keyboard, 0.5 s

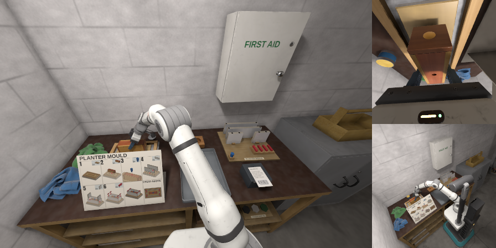R -354 581 580, -55 83 -4, 8 0 -100, 57. Base. Head -5 36. Camera 704, 0 59 81, 100 0 0

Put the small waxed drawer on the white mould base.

> a5 x10
